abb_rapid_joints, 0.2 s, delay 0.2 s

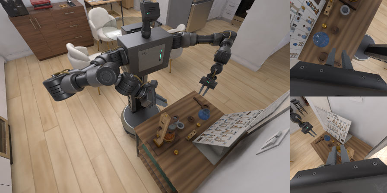R joints 112 58 -82 120 -51 13 -71, 525 -185 458, 42 70 -58, 86 -51 0, 14. L joints 101 57 -102 124 -63 6 -92, 461 263 205, 11 -36 -93, -94 -33 1, 21. Torso joints 715. Base. Camera 795 -466 953, -54 34 -77, 52 86 2
T_ROB_R: MoveAbsJ [112.3,58.3,-82.1,120.3,-51.5,13.4,-70.6], vmax, fine, tool0;
T_ROB_R: g_MoveTo 13.8;
T_ROB_L: MoveAbsJ [101.4,56.9,-102.1,123.7,-62.5,5.8,-92.4], vmax, fine, tool0;
T_ROB_L: g_MoveTo 20.7;
Set_torso [715.1];
Set_base [0.0,0.0,0.0];

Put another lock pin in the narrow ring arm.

T_ROB_R: MoveAbsJ [111.7,65.4,-85.3,106.1,-55.9,38.1,-99.2], vmax, fine, tool0;
T_ROB_R: g_MoveTo 8.1;
T_ROB_L: MoveAbsJ [101.2,56.8,-102.2,123.4,-62.4,5.7,-92.8], vmax, fine, tool0;
Set_torso [716.0];
